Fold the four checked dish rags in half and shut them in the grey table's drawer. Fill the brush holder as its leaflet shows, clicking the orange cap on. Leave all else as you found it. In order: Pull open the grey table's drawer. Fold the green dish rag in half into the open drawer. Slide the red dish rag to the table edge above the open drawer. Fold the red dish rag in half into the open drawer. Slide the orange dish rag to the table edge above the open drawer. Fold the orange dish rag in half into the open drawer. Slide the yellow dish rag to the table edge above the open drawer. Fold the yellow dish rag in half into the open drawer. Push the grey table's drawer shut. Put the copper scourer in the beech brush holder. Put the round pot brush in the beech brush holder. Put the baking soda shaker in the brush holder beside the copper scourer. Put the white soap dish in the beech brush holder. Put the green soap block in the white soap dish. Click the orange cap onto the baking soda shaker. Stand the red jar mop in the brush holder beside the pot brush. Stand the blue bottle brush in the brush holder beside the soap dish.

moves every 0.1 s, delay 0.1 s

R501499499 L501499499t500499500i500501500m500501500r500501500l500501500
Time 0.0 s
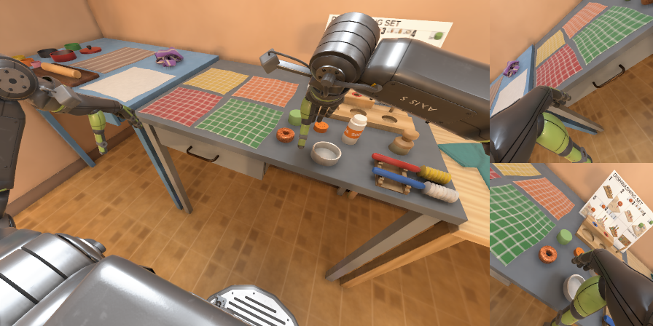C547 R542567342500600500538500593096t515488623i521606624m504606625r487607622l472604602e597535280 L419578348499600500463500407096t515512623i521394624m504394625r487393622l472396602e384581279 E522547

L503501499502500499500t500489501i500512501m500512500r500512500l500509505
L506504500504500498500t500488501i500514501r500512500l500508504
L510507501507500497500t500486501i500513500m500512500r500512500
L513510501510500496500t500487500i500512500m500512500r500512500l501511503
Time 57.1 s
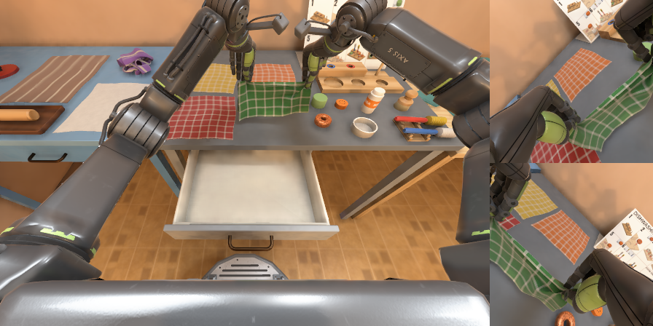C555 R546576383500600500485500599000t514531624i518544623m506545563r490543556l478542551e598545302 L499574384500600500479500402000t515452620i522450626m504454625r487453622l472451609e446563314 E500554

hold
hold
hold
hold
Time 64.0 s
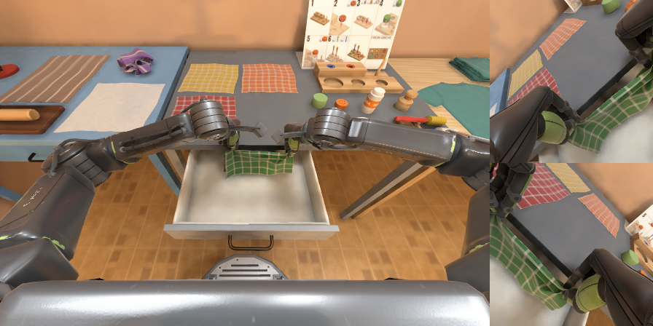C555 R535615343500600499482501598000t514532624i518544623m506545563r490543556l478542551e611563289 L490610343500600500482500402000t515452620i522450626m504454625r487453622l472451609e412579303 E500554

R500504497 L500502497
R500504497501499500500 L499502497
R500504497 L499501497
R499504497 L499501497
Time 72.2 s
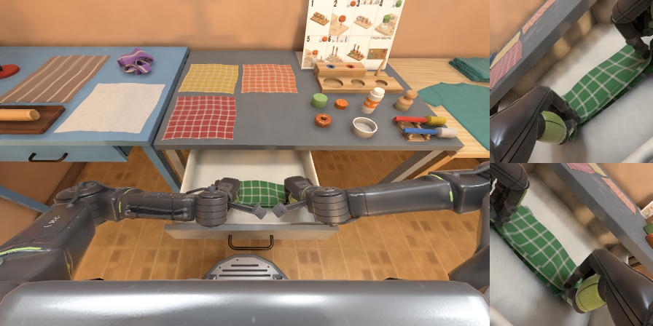C555 R535639311500600500482500598000t514532624i518544623m506545563r490543556l478542551e614569284 L490640310500600500482500402000t515452620i522450626m504454625r487453622l472451609e408598289 E500554

L499500500
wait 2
Ri509463471 L499499499
Rt506540481i507470479m500500502r500500501l500500501 Lt504477486i496520490m501507495r500497501l499497500
Rt503520493i501493495m500499506r500499502l501499504 Lt502497498i499502498m500493499r500492500l498489501
Rt501498499i497519502m500498508r500499505l501498506 Lt500518504i499486500m500482501r500481501l500482501
Rt501492500i497524502m500500506r500498508l501498507 Lt500525505i499486500m501483501r499484500l500484500
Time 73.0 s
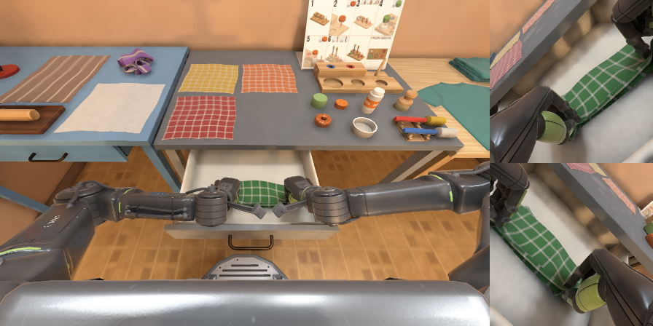C555 R535639311500600500482500598000t514532624i518545623m506544565r490542557l478541553e614569284 L490640310500600500482500402000t515451620i523448626m502452624r487450622l471447610e408598289 E500554

Rt501489501i498525501m500500506l500499504 Lt500525505i499484500m501483501r501491499l501492499
Rt500493501i499512500m500500502r500499504 Lt500511501i499491500m501491500r500494499l501494499
Ri500502500m500500502l500500501 Li499496500
Rm500500501 Lt500499500m500499500
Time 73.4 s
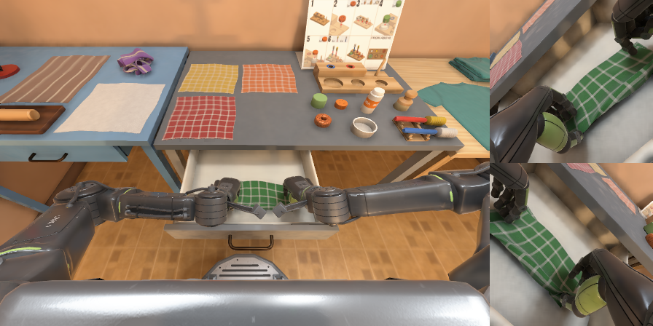C555 R536639311500600500482500598018t515524624i515571625m506543573r490540565l478539559e614569284 L490640310500600500482500402030t515476625i521431625m504431625r488434621l472431609e408598289 E500554

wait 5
L500499499
hold
L500499499
hold
hold
R500498499t500497500i500503500 L500497499t500502500i500499500m500499500r500498500l500498500
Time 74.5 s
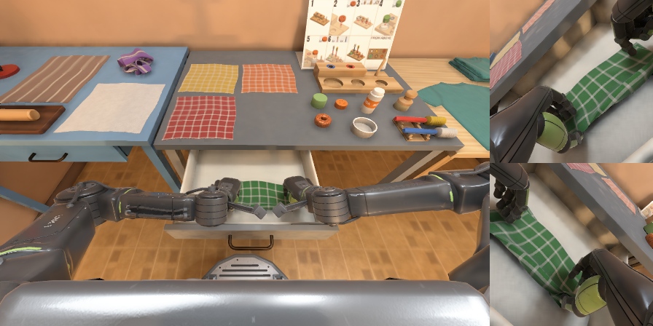C555 R536639311500600500482500598018t515524624i515570625m506543574r490540566l478539560e614569284 L490640310500600500482500402030t515476625i521430626m504430625r487431621l473428609e408598289 E500554

R500497499t500485500i500515500 L500495499t500508500i500493500m500493500r500492500l500492500
R499496499t500485500i500515500 L499494500
R499496499 L499495500
R499496499 L499495499
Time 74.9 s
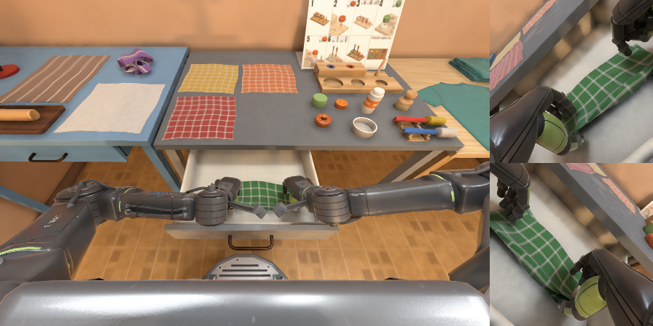C555 R536638311500600499482500598035t515512624i515582625m506543574r490540566l478539560e614569284 L490639310500600500482500402042t515481625i521425626m504425625r487424621l473422609e409598290 E500554

R500496499 L500494499
R500496499 L500494499
R500496499 L499495499
R499496499 L499495499
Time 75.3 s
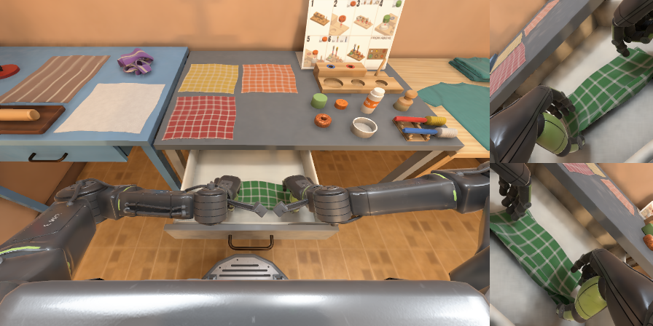C555 R536637311500600500482500598041t515508624i515585625m506543574r490540566l478539560e614568284 L490637310500600500482500402045t515483625i521423626m504423625r487423621l473421609e409597290 E500554

R499495499 L499493500
R499489500 L499488501e500493506
R500482502 L498482503
R499474504 L495475505
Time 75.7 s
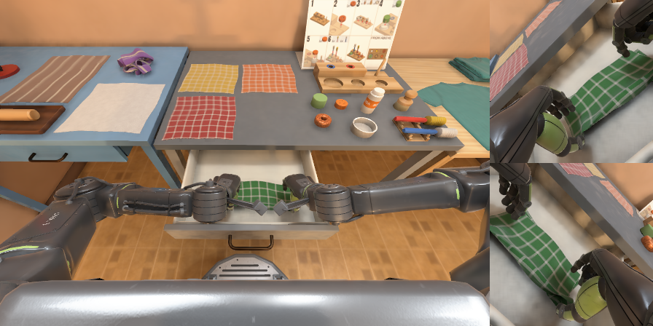C555 R535635311500600500482500598041t515508624i515585625m506543574r490540566l478539560e615567284 L490634311500600500482500402045t515483625i521423626m504423625r487423621l473421609e409596291 E500554

R498469506 L492471507
R497466509501501500500 L488468510
R495466511 L484467512
R491468514 L479468515e481476502
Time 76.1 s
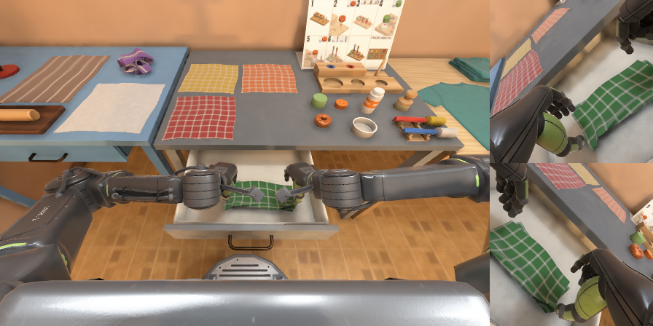C555 R535623314500600500482500598041t515508624i515585625m506543574r490540566l478539560e615561285 L487623314500600500482500402045t515483625i521423626m504423625r487423621l473421609e407590294 E500554

R487470517 L474471517
R484472519 L470473518
R482475520500500499500 L469475518
R482478520 L469477520
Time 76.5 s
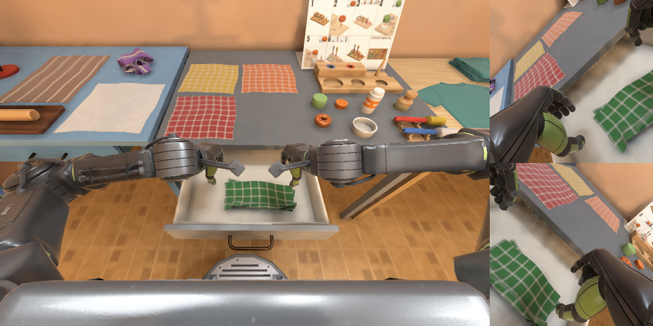C555 R530610321500600500483500598041t515508624i515585625m506543574r490540566l478539560e611554290 L476610321500600500482500402045t515483625i521423626m504423625r487423621l473421609e397580293 E500554

R481480521 L470479522
R481481523e480486516 L472481523
R481482524 L473482524
R480483525 L472483525
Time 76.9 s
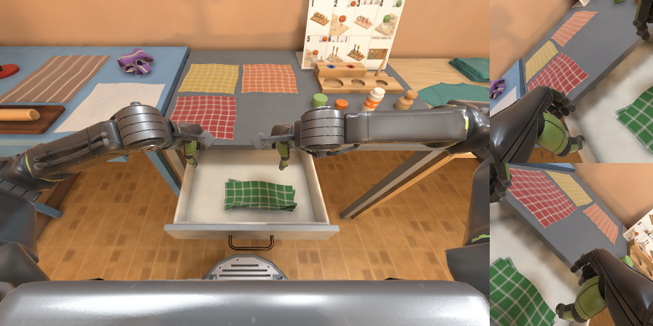C555 R522601331501600500482500598041t515508624i515585625m506543574r490540566l478539560e603548298 L464601331500600500482500402045t515483625i521423626m504423625r487423621l473421609e387573287 E500554

R479485526 L473485526
R478486528 L473486528
R477487529 L473486529
R478489528 L474489527e496490497
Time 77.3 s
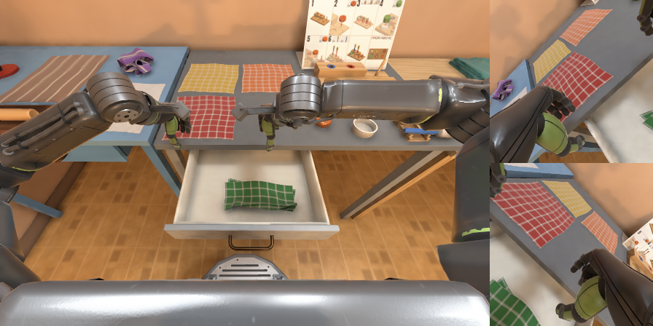C555 R513595342501600500482500598041t515508624i515585625m506543574r490540566l478539560e594544304 L452595343500600500482500402045t515483625i521423626m504423625r487423621l473421609e383568283 E500554

R480492525 L478491525
R484494520 L483493520
R488495515 L488496515
R494497508 L494497508
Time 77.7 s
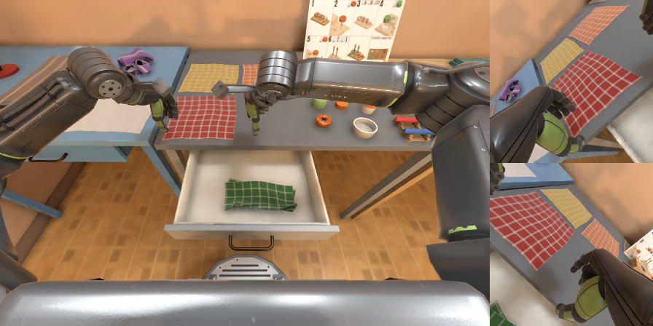C555 R505591354501600499483501599041t515508624i515585625m506543574r490540566l478539560e584542309 L443591355500600499481499402045t515483625i521423626m504423625r487423621l473421609e381564284 E500554

hold
hold
hold
hold
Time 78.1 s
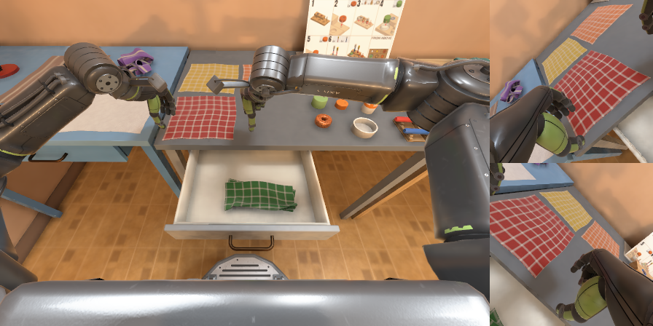C555 R503590356501600500483500599041t515508624i515585625m506543574r490540566l478539560e581542309 L441590357500600500481500402045t515483625i521423626m504423625r487423621l473421609e382564284 E500554

L500499499
R502499499
hold
R502499499
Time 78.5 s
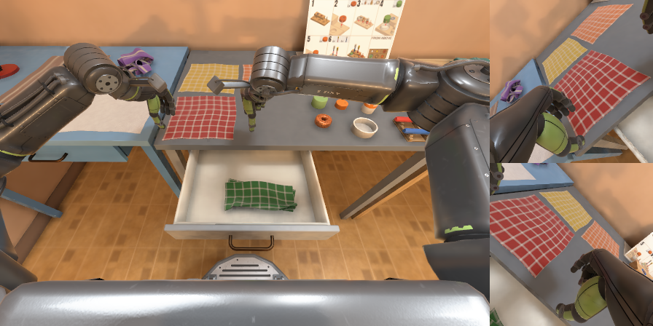C555 R504590356500600500483500599041t515508624i515585625m506543574r490540566l478539560e582542309 L441590357500600500481500402045t515483625i521423626m504423625r487423621l473421609e381564284 E500554

hold
hold
R506500494499500500500t500507500i500493500
R512501487t500513500i500487500
R517503481498501500500t500512500i500488500
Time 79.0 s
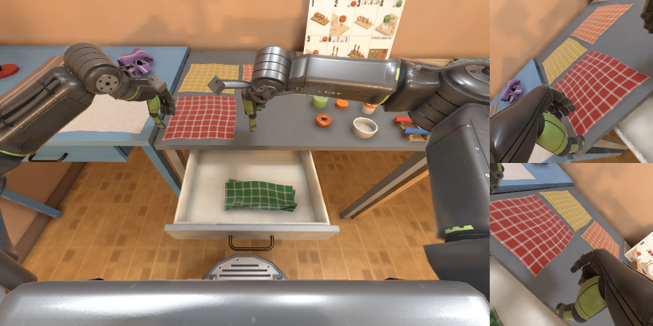C555 R504590355501600500483501599039t515510624i515584625m506543574r490540566l478539560e583542309 L441590357500600500481500402045t515483625i521423626m504423625r487423621l473421609e381564284 E500554

R520505478497501500500t500510500i500488500
R523507475496501500500t500508500i500488500
R524509474495501499500t500509500i500488500
R523512475495501499500t500510500i500495500
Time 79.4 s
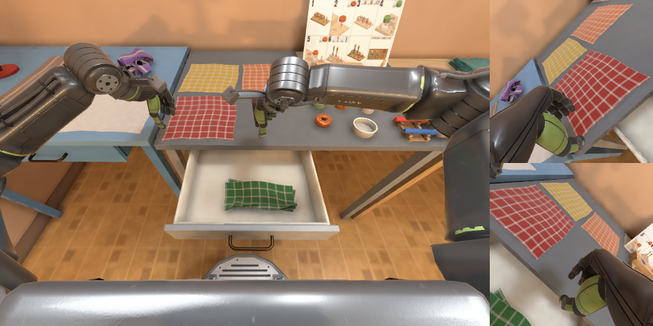C555 R512593346500600496485504599016t515524624i515567625m506543574r490540566l478539560e591543305 L441590357500600500481500402045t515483625i521423626m504423625r487423621l473421609e381564284 E500554

R522513476496501499500t500506500i500497500
R521514477496501499500t501509497i502488496m500500499r500500499l501500499
R520515478495501500500t500503500i500497500m500500501r500501500l501500500
R518517480495501500500t501512496i502489496m500500499r500500499l500500499
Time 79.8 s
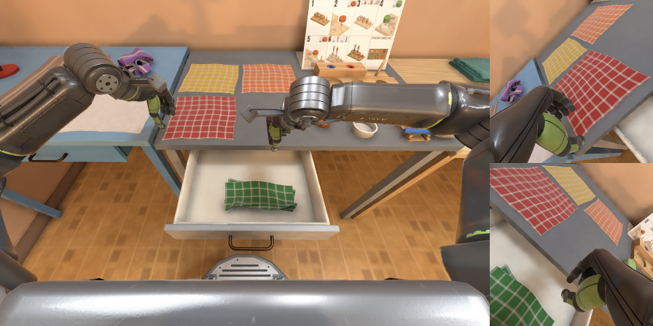C555 R522601332502599490485510598001t515534624i516558625m506543574r490540566l479539560e601547298 L441592352500600500483500401045t515483625i521423626m504423625r487423621l473421609e383566278 E500554

R517517481496501499500t503525489i504478489m500500497r500500497l500500497
R515517483496501499500t500502499i500498499m500501500r500500501l500499500
R515519484496502499500t500503499i500496499m500500497r500501497l501500498
R513520486496501500500t500494502i499506502m500500502r500500502l500500502
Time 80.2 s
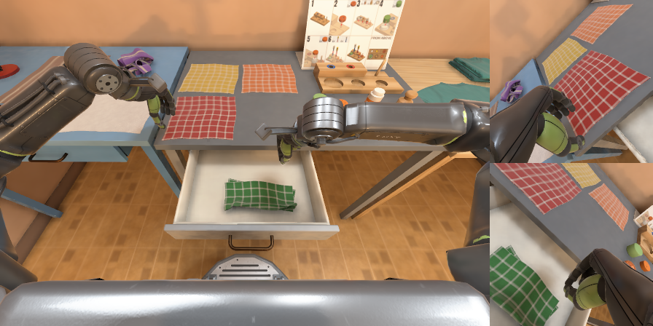C555 R529608324502599483487517598000t515541622i517551623m506544572r490540564l479539558e607551293 L441592352500600500483500401045t515483625i521423626m504423625r487423621l473421609e383566278 E500554

R512521487496501500500t500497501i499503501m500500499r500500499l500501500
R511524488496501499500t500495502i499506502m500500502r500500502l500500502
R510527489497501499500m500500502
R509529490497500500500t500498501r500500502
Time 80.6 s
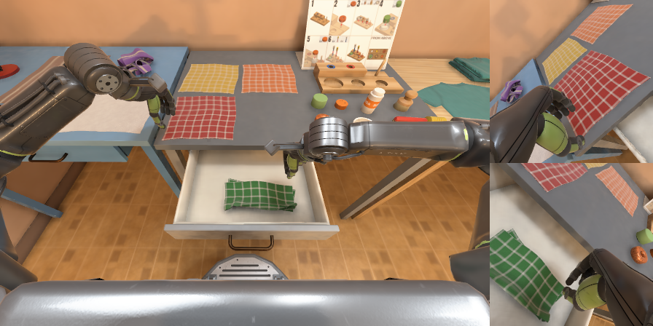C555 R535618319502597477489523597000t515537623i516556625m506544572r490540564l478539558e611556289 L441592352500600500483500401045t515483625i521423626m504423625r487423621l473421609e383566278 E500554

R509531491497500500500
R508530493497501500500t500501500
R506528494498501500500e500510498
R504523495498501500500
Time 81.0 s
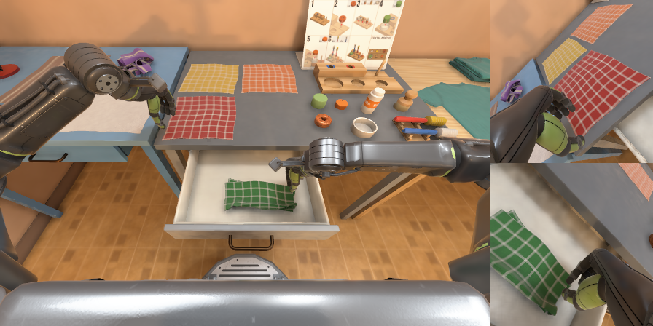C555 R538631315503596473489527596001t515535624i516558626m506544575r490540566l479539560e613562286 L441592352500600500483500401045t515483625i521423626m504423625r487423621l473421609e383566278 E500554

R502517497
R501508498
hold
hold
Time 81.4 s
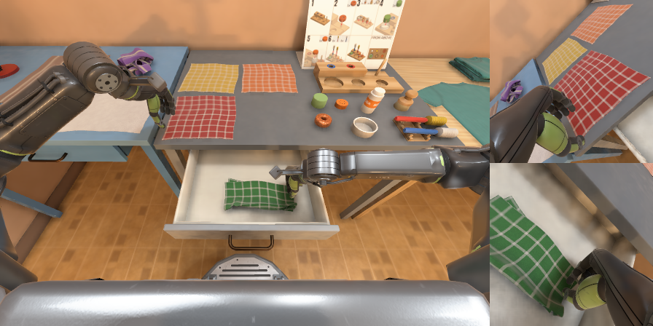C555 R538638317502596471491529595000t515535624i516558626m506544575r490540566l479539560e611564289 L440591356500600500482500402045t515483625i521423626m504423625r487423621l473421609e382565283 E500554

hold
R500501499
R500502499
R500503499
R501503499500500499500
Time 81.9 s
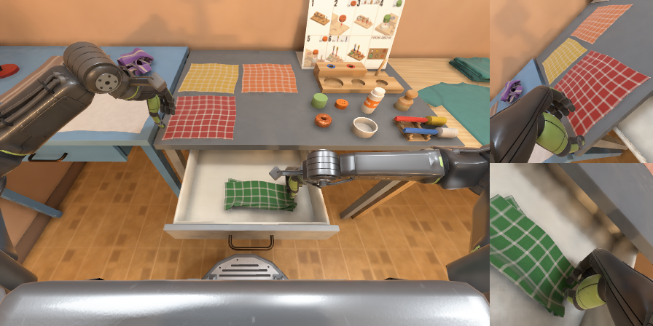C555 R538638317502596471491529595000t515535624i516558626m506544575r490540566l479539560e611564289 L440591356500600500482500402045t515483625i521423626m504423625r487423621l473421609e382565283 E500554

R501502499
R500502500
R500502500
R500502499
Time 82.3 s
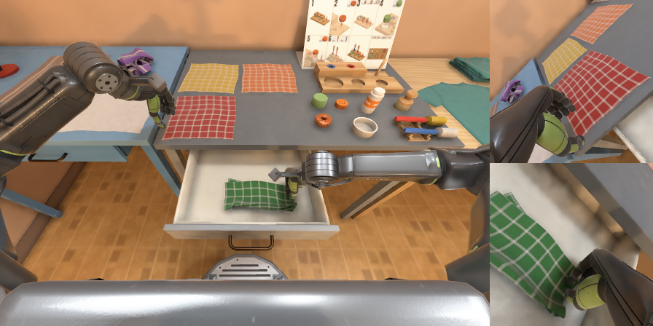C555 R538640317503596471491529595000t515535624i516558626m506544575r490540566l479539560e611565289 L440591356500600500482500402045t515483625i521423626m504423625r487423621l473421609e382565283 E500554

R500502499
R500503499
R500503499
R500503499
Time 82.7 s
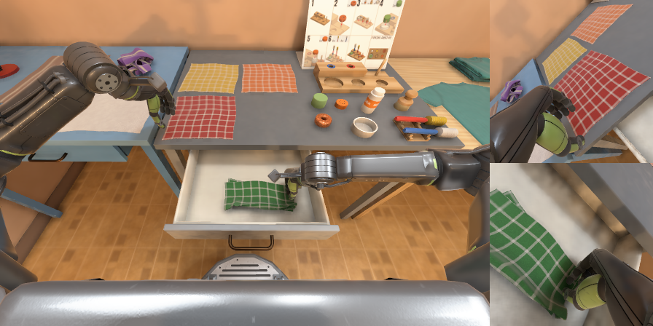C555 R538641317503596471491529595000t515535624i516558626m506544575r490540566l479539560e611565289 L440591356500600500482500402045t515483625i521423626m504423625r487423621l473421609e382565283 E500554

R500499499
hold
hold
Ri500501500
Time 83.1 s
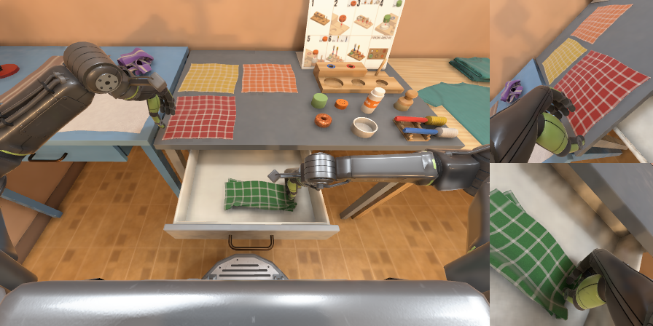C555 R538642317503596471491529595000t515535624i516558625m506544575r490540566l479539560e611566289 L440591356500600500482500402045t515483625i521423626m504423625r487423621l473421609e382565283 E500554

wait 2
Ri499502501
R501498497
R501496496
R501496495500499500500i500501500
R500497494i500499499
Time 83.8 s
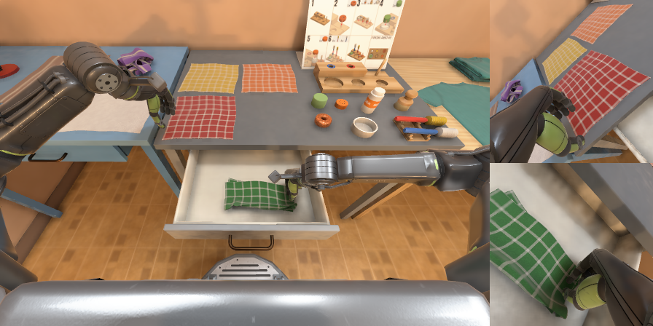C555 R538641316503596471491529595001t515535624i515560626m506544575r490540566l479539560e611565289 L440591356500600500482500402045t515483625i521423626m504423625r487423621l473421609e382565283 E500554

R500498494
R500498494
R501498493
R501499493
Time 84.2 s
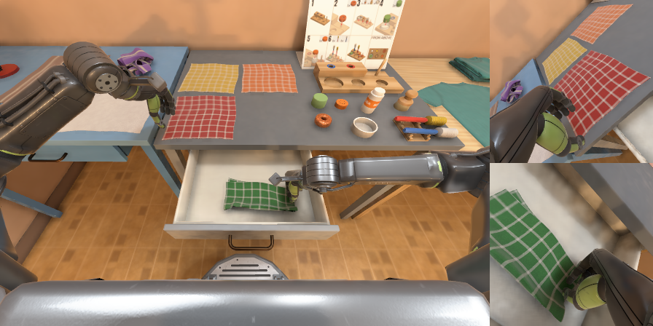C555 R538640314503596471490529595000t515535624i516558625m506544575r490540566l479539560e612565288 L440591356500600500482500402045t515483625i521423626m504423625r487423621l473421609e382565283 E500554

R500499493
R500499493
R500499493
R500500494
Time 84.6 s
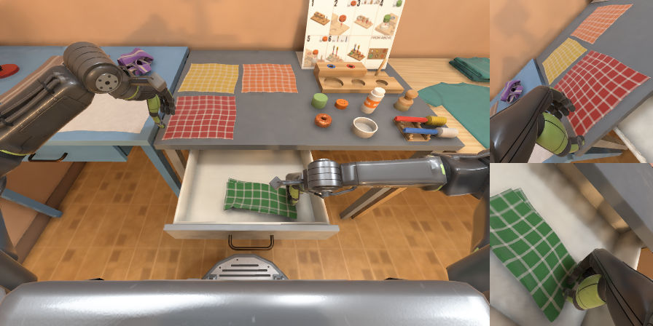C555 R538640311503596471490529595000t515535624i516558625m506544575r490540566l479539560e612565288 L440591356500600500482500402045t515483625i521423626m504423625r487423621l473421609e382565283 E500554

R500499494
R501499493
R501499493
R500499494
